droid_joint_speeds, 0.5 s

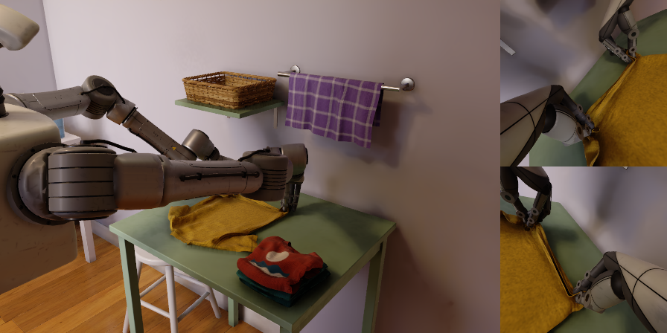R joints 74 27 -77 52 80 -45 14, 842 -104 26, -10 0 -99, 87 48 -9, 0, tips 18 46 134, 27 55 136, 5 54 137, -11 51 131. L joints 86 37 -117 74 45 -19 76, 822 113 31, 10 0 -99, -91 41 -9, 0, tips 18 -48 133, 27 -55 136, 7 -59 137, -11 -51 132. Torso joints 657. Base. Camera -204 -814 662, 72 59 -36, 64 -77 0

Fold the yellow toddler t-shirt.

[-0.02, 0.06, -0.02, 0.13, -0.06, 0.01, 0.10, 1.00, 0.000, 0.000, 0.000, 0.000, 0.000, 0.000, 0.000, 0.000, 0.000, 0.000, 0.000, 0.000, -0.02, 0.04, 0.04, 0.07, -0.07, -0.04, 0.03, 1.00, 0.000, 0.000, 0.000, 0.000, 0.000, 0.000, 0.000, 0.000, 0.000, 0.000, 0.000, 0.000, 0.000, 0.012, 0.000, -0.001]
